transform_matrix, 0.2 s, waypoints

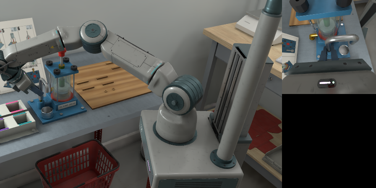R 570 -235 944, -58 -31 -75, -46 89 -1, 12. Base. Camera 406 967 1750, -17 -82 -55, -99 13 12
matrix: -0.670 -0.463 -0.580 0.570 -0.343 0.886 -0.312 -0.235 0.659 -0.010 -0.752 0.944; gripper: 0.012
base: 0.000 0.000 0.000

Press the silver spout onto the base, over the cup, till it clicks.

matrix: -0.670 -0.463 -0.581 0.570 -0.343 0.886 -0.311 -0.235 0.659 -0.009 -0.752 0.932; gripper: 0.000
